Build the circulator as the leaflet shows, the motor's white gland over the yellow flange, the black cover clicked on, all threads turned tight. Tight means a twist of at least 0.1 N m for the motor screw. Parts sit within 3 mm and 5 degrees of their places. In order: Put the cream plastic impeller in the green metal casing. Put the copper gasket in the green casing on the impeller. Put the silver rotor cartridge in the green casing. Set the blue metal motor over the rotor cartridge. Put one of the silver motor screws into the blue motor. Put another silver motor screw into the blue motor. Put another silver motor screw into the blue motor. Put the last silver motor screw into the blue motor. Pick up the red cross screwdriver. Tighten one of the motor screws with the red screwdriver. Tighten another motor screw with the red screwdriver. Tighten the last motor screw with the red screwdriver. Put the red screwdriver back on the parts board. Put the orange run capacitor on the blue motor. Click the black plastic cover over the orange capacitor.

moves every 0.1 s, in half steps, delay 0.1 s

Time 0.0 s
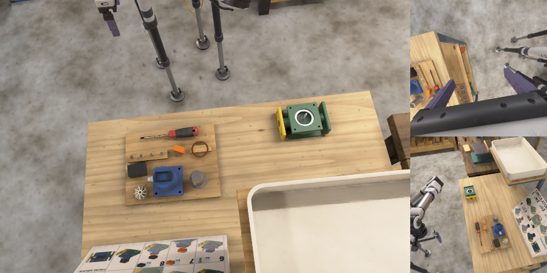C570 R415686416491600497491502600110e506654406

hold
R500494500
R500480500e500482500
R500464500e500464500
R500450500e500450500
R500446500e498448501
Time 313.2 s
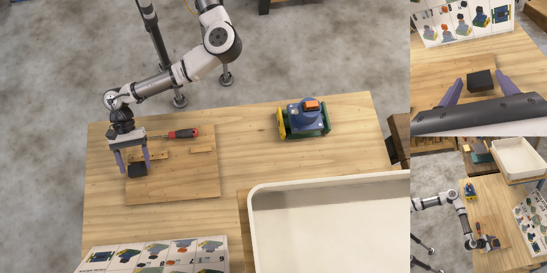C570 R421739310514556418401500483074e496678382

R502510493e490484495
hold
hold
hold
R498500501500500500460
R498500501500500500460
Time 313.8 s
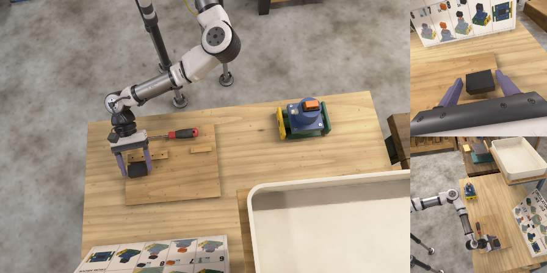C570 R421741309514556418401500483074e495676382

R500500500500500500460
hold
hold
R500500500500500500460
R500500500500500500490
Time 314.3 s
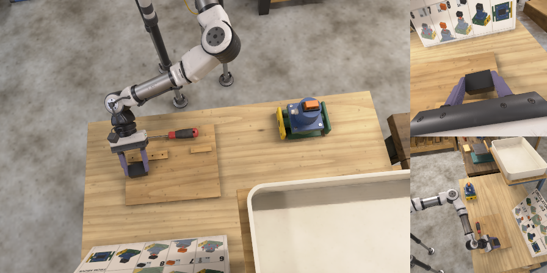C570 R421741309514556418401500483055e495676382

R500500500500500500490
R500500500500500500490
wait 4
R500498500501498502500
R502494501501496504500
R502488501
R505484503
R518476505
R536470510
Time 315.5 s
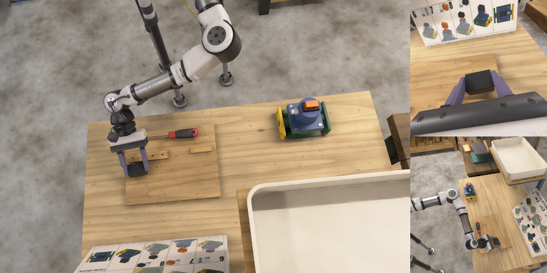C570 R422738310514556419402498482055e497675382

R559462516500502500500
R577458521e576462531
R594456526500502500500e592454543
R602454528
R605456529500502500500
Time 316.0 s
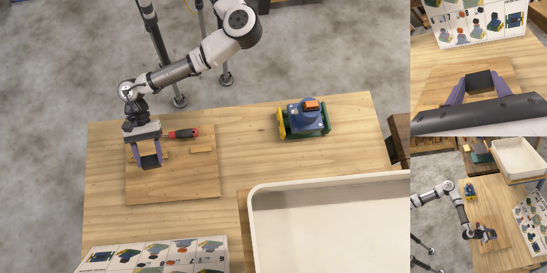C570 R440728315513556418401498483055e517665391

R607454528e591452573
R607456530500502500500e587448580
R607458530e580452586
R607462530500502500500e577456596
R609468530e568460601
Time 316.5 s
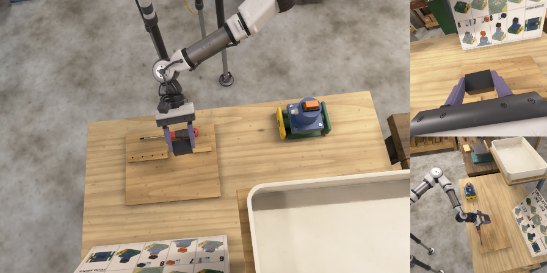C570 R467717322511556418401498485055e539654413

R609466530500502500500e559458605
R609466530500502500500e552458610
R610468532500502500500e542458613
R612468531502502499500e534464613
R611468529e532486614
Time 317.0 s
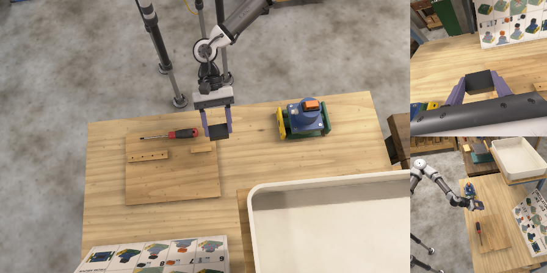C570 R495708330510556418401498487055e551643441

R611468529500502500500e526496613
R612472531e521504611
R612474531500502500500e509492600
R612478531500502500500e502488591
R612482533500502500500e493478580
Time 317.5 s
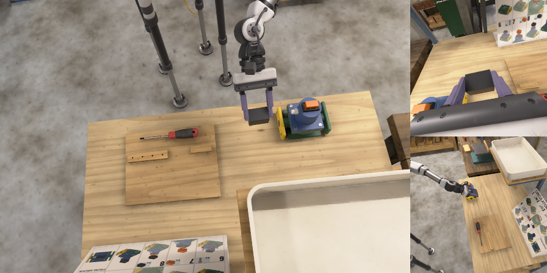C570 R523701337508557418401498489055e555642467

R614482532500502500500e490476570
R612482531500502500500e488480558
R602484528500502500500e491486547
R587488524e493496533
R563490516e499508525
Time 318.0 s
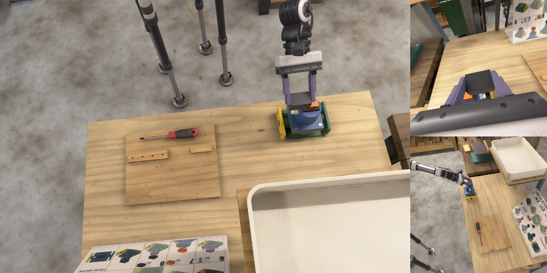C570 R551697345506557418400498491055e553637481

R541494511e504522520
R520496504
R507500502499500498500
hold
hold
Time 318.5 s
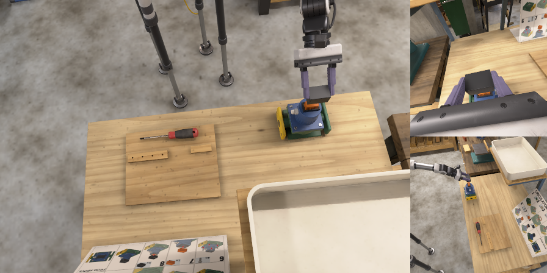C570 R558696347507556418400499491055e553640484

hold
hold
R498500501500502500500
R496502501500504500500
R499506502
R501512502
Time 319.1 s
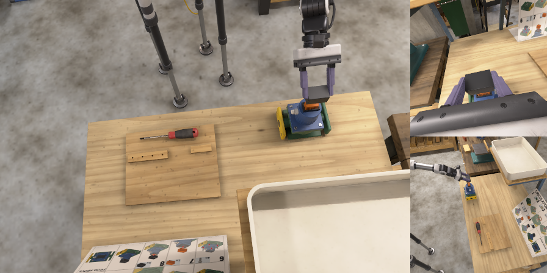C570 R557696347505556417400499493055e553640484

R500514500
R498512499
R498512501
R500512500
R500512500
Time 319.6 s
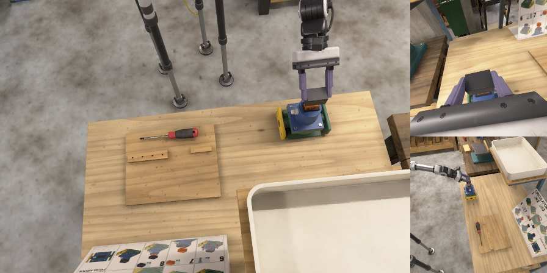C570 R557700347505556417400499493055e554643484

R500512500
R500512500
R500512500
R500512500
R500514500
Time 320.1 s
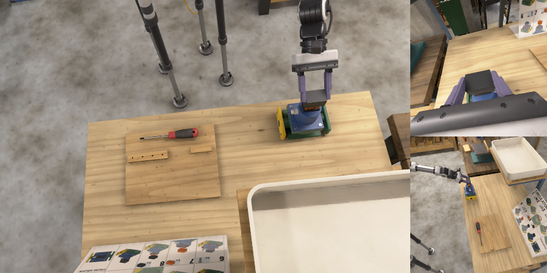C570 R557703347505556417400499493055e555646483

R500514500
R500512500
R500510500
R500512500
R500512500
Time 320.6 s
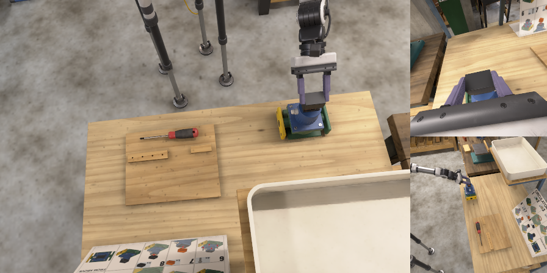C570 R557706347505556418400499493055e555649483

R500512500
R500512500
R500512500
R500512500e501502496
R500512500e501502496
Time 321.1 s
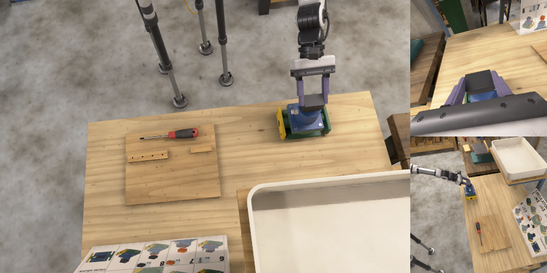C570 R557709347505556417400499492055e556651483

R500514500e501504498
R499516502e501508498
R499512502e501506502
R499512502e501510498
Re500500500
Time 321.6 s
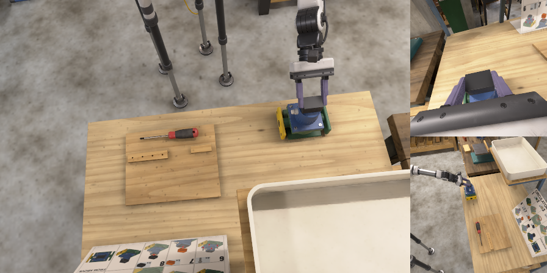C570 R558711347506555417400499493055e556654483

hold
hold
R500500500
hold
hold
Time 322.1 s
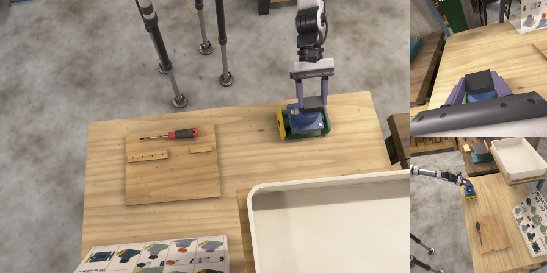C570 R558711347505556417400499492055e556653483

R500502500500500500500
hold
hold
R499508502
R499514502501500502500
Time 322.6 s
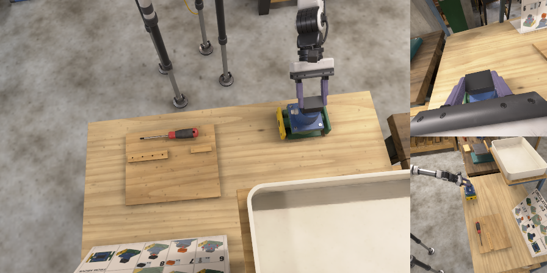C570 R558711347506556417400499493055e556654483

R499520502
R499524502
R499526502
R499522502
R499516502
R499510502
